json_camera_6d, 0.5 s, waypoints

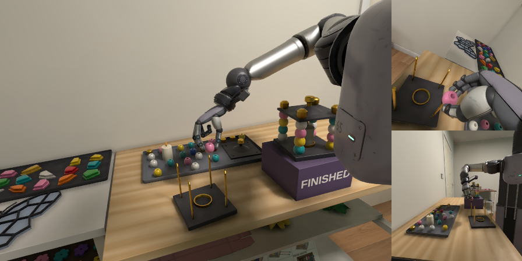R 37 42 630, 8 100 2, -100 8 3, 21, tips 13 22 104, 20 56 105, 5 55 105, -8 36 47. Base. Camera 1239, -9 -93 -36
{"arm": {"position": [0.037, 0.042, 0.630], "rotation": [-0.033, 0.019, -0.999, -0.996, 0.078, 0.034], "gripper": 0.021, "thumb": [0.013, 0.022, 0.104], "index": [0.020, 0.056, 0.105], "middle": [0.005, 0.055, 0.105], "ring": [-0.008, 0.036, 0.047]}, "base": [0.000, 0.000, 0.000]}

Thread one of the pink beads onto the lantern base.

{"arm": {"position": [0.035, 0.043, 0.628], "rotation": [-0.023, 0.018, -1.000, -0.997, 0.076, 0.024], "gripper": 0.007, "thumb": [0.014, 0.031, 0.102], "index": [0.019, 0.048, 0.104], "middle": [0.005, 0.052, 0.104], "ring": [-0.008, 0.035, 0.047]}, "base": [0.000, 0.000, 0.000]}
